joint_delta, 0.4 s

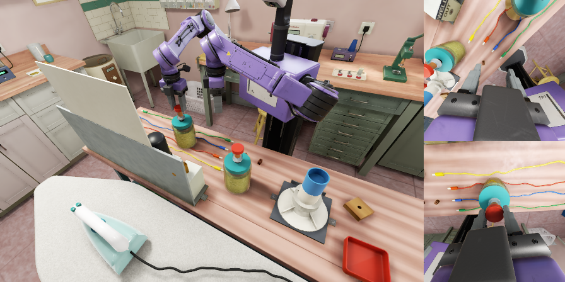R joints 144 9 41 74 1 -99 36, 538 -87 1064, 0 0 -100, 51 -86 0, 40. L joints 116 27 99 92 -12 -139 88, 438 61 1102, 0 0 -100, -60 -80 0, 58. Torso joints 655. Camera 798 569 1508, -38 -62 -69, -81 59 -8

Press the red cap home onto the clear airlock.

R496501498507491514496492 L499499500498500500499500
